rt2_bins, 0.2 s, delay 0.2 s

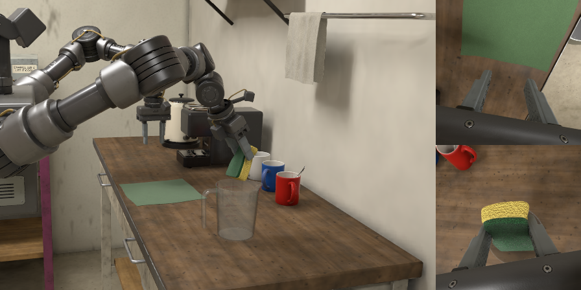R 655 -170 233, 51 14 -85, 26 -97 0, 49. L 520 341 160, 0 0 -100, -100 -8 0, 47. Camera 141 -1479 575, 31 92 -22, 95 -31 3

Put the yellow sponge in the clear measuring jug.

0 128 128 121 128 128 128 145 128 128 128 128 128 128 146
